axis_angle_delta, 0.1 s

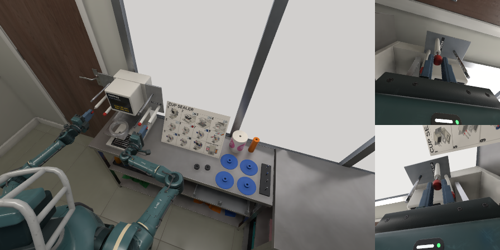R 645 -52 220, 99 -10 0, 0 0 -100, 20. L 683 324 220, 99 -10 0, 0 0 100, 20. Base. Camera 22 -426 1077, 63 12 -76, 22 -98 3

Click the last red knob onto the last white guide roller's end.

right rotation: 0.04 1.00 0.08 0.1; gripper: 0.0
left position: 0.0 0.0 0.0; gripper: 0.0
